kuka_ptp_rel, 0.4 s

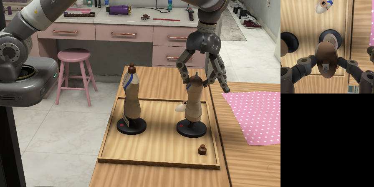R joints -13 42 -23 68 -13 93 -32, 703 1 213, -8 1 -100, 99 -8 -8, 42, tips 0 -35 175, 30 95 176, 0 31 178, -30 103 173. Torso joints 775. Camera 615 -1106 722, -9 88 -46, 99 10 1

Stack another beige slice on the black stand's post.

PTP_REL {A1 0.02, A2 -0.01, A3 0.01, A4 -0.06, A5 -0.05, A6 0.09, A7 -0.03}
GRIP(40.8)
SET_thumb({thumb_x 0.0, thumb_y -15.5, thumb_z 4.4})
SET_middle({middle_x 0.0, middle_y 20.3, middle_z 5.9})
SET_ring({ring_x 0.0, ring_y -4.4, ring_z 4.3})
